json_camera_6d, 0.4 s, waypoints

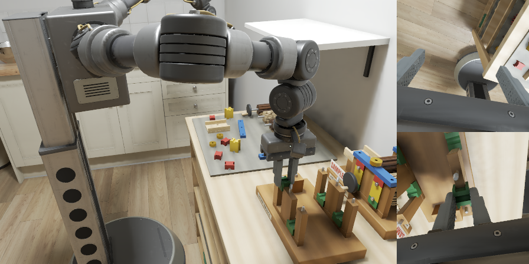R 205 113 710, 5 89 46, -98 12 -13, 23. L 43 -348 1437, 5 89 46, 31 42 -85, 110. Base. Camera 575, -5 -89 -46
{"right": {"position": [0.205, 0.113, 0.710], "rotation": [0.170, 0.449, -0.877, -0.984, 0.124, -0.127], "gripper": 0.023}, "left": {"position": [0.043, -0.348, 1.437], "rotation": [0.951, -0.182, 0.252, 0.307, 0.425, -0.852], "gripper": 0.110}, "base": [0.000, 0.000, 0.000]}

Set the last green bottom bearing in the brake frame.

{"right": {"position": [0.208, 0.158, 0.734], "rotation": [0.170, 0.448, -0.877, -0.984, 0.123, -0.128], "gripper": 0.000}, "left": {"position": [0.044, -0.348, 1.437], "rotation": [0.951, -0.182, 0.252, 0.307, 0.425, -0.852], "gripper": 0.110}, "base": [0.000, 0.000, 0.000]}
